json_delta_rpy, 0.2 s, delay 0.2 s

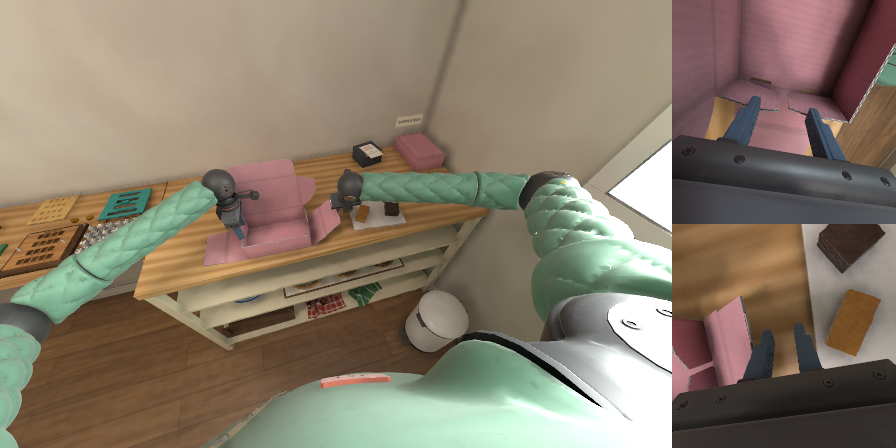R 736 -206 80, 45 -1 -89, -2 -100 0, 24. L 722 178 81, 0 1 -100, -100 2 0, 54. Base. Head -15 49. Camera 137 -21 712, 63 -17 -76, -26 -97 0

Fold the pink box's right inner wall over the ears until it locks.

{"right": {"position": {"x": 0.2, "y": 25.4, "z": 20.1}, "grip": 0.57}, "left": {"position": {"x": -0.1, "y": 0.3, "z": 0.0}, "grip": 0.51}}
